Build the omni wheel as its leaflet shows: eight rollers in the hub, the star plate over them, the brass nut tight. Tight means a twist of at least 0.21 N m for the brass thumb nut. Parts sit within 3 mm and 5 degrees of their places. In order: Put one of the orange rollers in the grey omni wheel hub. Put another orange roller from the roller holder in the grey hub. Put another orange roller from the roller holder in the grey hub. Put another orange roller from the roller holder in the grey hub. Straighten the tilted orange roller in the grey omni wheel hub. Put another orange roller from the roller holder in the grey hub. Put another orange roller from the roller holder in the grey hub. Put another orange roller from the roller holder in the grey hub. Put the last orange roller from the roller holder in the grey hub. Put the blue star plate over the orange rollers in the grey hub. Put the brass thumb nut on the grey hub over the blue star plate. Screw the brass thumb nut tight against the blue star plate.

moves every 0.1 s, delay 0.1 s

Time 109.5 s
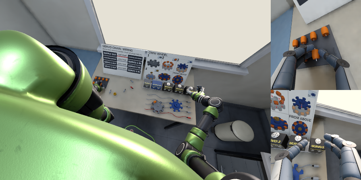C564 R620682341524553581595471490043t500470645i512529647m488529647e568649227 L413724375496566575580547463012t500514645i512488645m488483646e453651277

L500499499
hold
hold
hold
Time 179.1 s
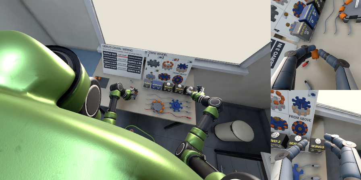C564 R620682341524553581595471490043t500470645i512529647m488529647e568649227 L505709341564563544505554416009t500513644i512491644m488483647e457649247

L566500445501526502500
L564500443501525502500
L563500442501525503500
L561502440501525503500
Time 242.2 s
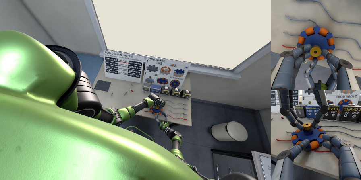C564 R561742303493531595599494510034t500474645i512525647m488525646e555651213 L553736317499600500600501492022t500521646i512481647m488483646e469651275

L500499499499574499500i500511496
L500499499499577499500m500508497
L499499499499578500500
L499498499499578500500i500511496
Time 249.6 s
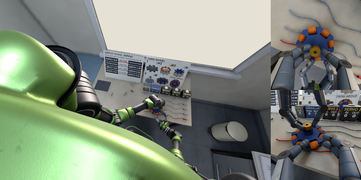C564 R561742303492532595599494510034t500474646i512525647m488525646e555651212 L553735317500600500598500520023t500520646i512480647m488481647e466651273

L500500499500555500500t500494498i500502499m500503499
Rt500499500 L501499499500566500500t500487496i500505498m500507498
L501499499499573499500t500482494i500508497m500511497
L500499499499576499500t500483494i500509497m500511496
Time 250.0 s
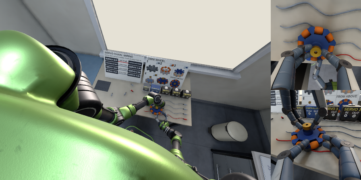C564 R561742303492532595599494510034t500474645i512525647m488525646e555651212 L553736317499600501591501459020t500520645i512482646m488482646e472650278

R499502499 L499499499499578500500m500512496
L499498500499578500500
L499498500499578501500
L499498500499578501500
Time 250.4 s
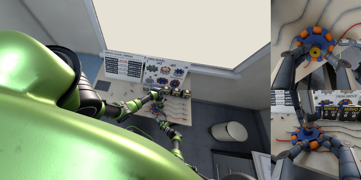C564 R561742303492532595599494510035t500473645i512525647m488525646e555651212 L553736316500600502539501408019t500518645i512482646m488482646e481647285

L499498500499578501500
L498498501499578501500
L499498501500578501500
L499498501500578502500
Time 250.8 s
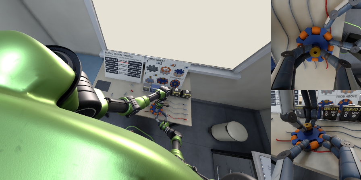C564 R561742303492532595599494510034t500474645i512525647m488525646e555651212 L552736316501600501456501410019t500518645i512482646m488482646e494642290

Rt500500501 L499498501501578502500
L499498501501578501500
L499498501501579501500
L500499501501579501500
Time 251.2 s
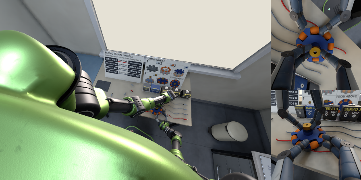C564 R561741302492532595599494510034t500474646i512525647m488525646e554651212 L552736316501600499403501474019t500518645i512482646m488482646e500640288

L500499501502579501500
L500499501502579500500
L500499501502579500500
L500499501502579500500
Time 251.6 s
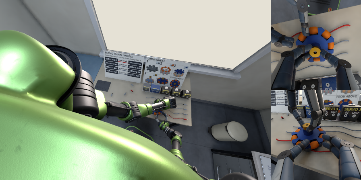C564 R561742302492532595599494510034t500474646i512525647m488525646e554651212 L552736317501600498424501565019t500518645i512482646m488482647e489646279

Rt500499500 L500499501502579500500
L500499500501579500500
L500499500501578499500
L500499500501574499500
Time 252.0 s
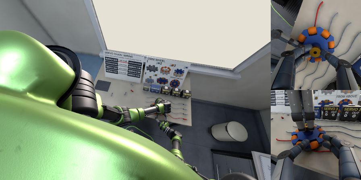C564 R561742303492532595599494510034t500474646i512525647m488525646e555651212 L553736317499600498489502599019t500518645i512482646m488482647e479649275

L500499500502569498500
L500499500502556497500
L500499500502542497500
L500499500501526498500
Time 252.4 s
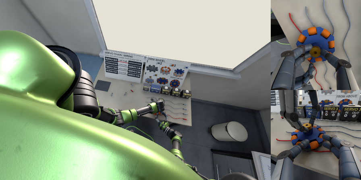C564 R561742302492532595599494510034t500474646i512525647m488525646e555651212 L553736317498600499561502579019t500518645i512482646m488482647e468651273

hold
hold
Rt500500499
Lt500487495
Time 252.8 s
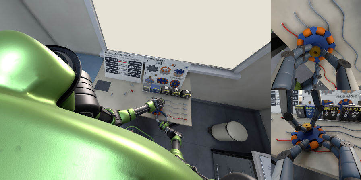C564 R561742303492532595599494510034t500474646i512525647m488525646e555651212 L553736317499600500577501564019t500518645i512482646m488482647e466651272

Lt500491497i500506498m500509497
Lt500494498i500504499m500506498
Rt500500501 L500499501501496499500t500498500i500501500m500502500
L500499501500491499500t500501500i500499500m500499500
L499499501500483500500t500502500i500498500m500498500
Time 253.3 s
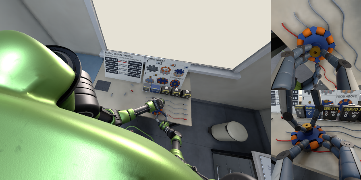C564 R561742303493532595599494510035t500474645i512525647m488525646e555651212 L553736317500600500577500564020t500519645i512482647m488481647e466651272

L499499500500472500500t500503500i500497500m500497500
L499499500500457500500t500505500i500495500m500496500
L499499500501443500500i500495500
L500498500501432500500t500503500i500497500
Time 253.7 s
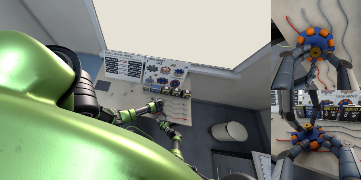C564 R561742303492532595599494510034t500474645i512525647m488525646e555651212 L553736317500600499557501582027t500522646i512478647m488478647e468651272

L500498500502426500500
L500498500501423500500
L499498500501422501500
L499499499500422501500
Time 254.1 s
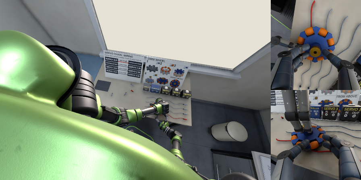C564 R561742303492532595599494510034t500474645i512525647m488525646e555651212 L553736317501600499484501599032t500525646i512476647m488476647e479649275

L499498499500423501500
L499499499500423501500
L498498499499423501500
L498499498499422501500
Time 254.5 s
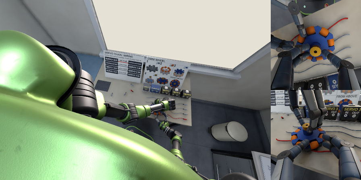C564 R561742303492532595599494510034t500474645i512525647m488525646e555651212 L553736317502600501415501553032t500525646i512476647m488476647e493645281

L498498498499422501500
L499499498498422501500
L500499498498422500500
L500499499498422500500
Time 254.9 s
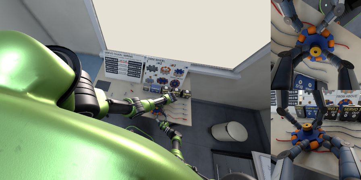C564 R561742303492532595599494510034t500474645i512525647m488525646e554651212 L552736317500600502408501460032t500525646i512476647m488476647e499640289

L500499499499422500500
L500499499499422499500
L500500498499422499500
L500500499499422498500
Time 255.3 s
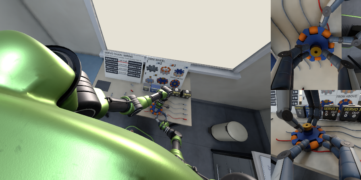C564 R561742302492532595599494510034t500474645i512525647m488525646e554651212 L553736317499600502470501405032t500525646i512476647m488476647e491643290

L500500499499422498500
L500499499500422498500
L501499500500422499500
Rt500500501 L501499500500422498500
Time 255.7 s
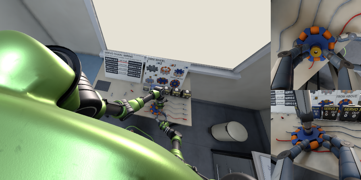C564 R561742302492532595599494510034t500474645i512525647m488525646e555651212 L553736316499600501543501410032t500525646i512476647m488476647e482647285

L501499500500423498500
L500499500501428498500
L501499500501434498500
L501499501502446498500
